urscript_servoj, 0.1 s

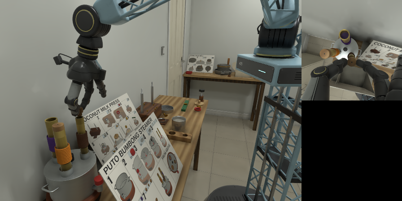R joints -58 66 -61 82 61 51 86, 850 318 373, 29 -4 -96, -13 -99 0, 22, tips 0 -24 175, 30 126 156, 0 22 176, -30 126 155. Torso joints 767. Base. Camera 580 897 605, 4 -94 -34, -100 -4 -1
servoj([-1.0201, 1.1517, -1.0706, 1.4256, 1.0643, 0.8894, 1.4980])
rq_move(218)
set_thumb([0.000, -0.024, 0.175])
set_index([0.030, 0.126, 0.156])
set_middle([0.000, 0.022, 0.176])
set_ring([-0.030, 0.126, 0.155])
set_torso([0.767])
set_base([0.000, 0.000, 0.0000])

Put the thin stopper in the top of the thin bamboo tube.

servoj([-1.0210, 1.1667, -1.0762, 1.4263, 1.0885, 0.8855, 1.4863])
rq_move(243)
set_thumb([0.000, -0.019, 0.174])
set_middle([0.000, 0.015, 0.175])
set_base([0.000, 0.000, 0.0004])
